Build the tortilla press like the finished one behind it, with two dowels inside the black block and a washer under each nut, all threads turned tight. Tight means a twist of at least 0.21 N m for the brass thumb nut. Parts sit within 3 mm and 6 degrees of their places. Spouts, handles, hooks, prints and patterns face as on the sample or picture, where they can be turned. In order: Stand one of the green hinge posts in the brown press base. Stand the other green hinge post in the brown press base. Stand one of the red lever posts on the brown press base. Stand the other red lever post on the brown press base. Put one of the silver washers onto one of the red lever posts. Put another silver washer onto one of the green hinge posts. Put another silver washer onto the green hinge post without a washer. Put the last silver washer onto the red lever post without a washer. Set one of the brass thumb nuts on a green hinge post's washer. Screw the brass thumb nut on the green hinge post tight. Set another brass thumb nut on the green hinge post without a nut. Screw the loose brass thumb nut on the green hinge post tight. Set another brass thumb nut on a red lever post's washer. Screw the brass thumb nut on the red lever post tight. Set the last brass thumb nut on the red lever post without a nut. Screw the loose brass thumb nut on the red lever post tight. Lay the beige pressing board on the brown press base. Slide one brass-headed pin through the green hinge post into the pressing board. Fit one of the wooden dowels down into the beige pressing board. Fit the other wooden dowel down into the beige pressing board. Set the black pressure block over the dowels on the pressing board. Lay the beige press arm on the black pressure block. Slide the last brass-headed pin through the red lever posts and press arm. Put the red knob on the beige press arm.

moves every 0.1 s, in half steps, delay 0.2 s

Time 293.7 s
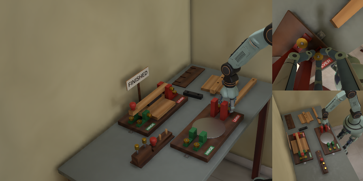C531 R600771629500600501591501458019t500485645i517505645m485513646e637644583

R500498500502512501500i467494480m525475479
R500498500500512500500
R500498500500512500500i467496480m524474479
R500498500500514500500
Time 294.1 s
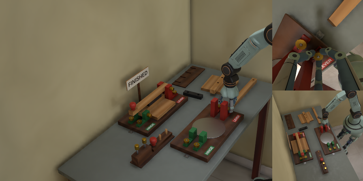C531 R600771629499600501587501450019t500485645i517505645m485513646e638644583

R500498500500514500500i466497480m524473479
R500498500500512500500
R500498500501510498500i465499480m523471478
hold
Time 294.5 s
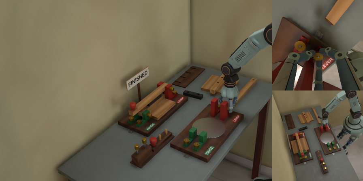C531 R600771629499600501582501443019t500485645i517504645m486514646e637644583

Rt501520488i465501480m522469478
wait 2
Rt501520489i465502481m521468478
hold
Rt501520489i464504481m521467478
Rt501520489
Rt501510495i480499491m515483490
Rt500500499i500499500m501500500
Rt500498500i502501500m498501500
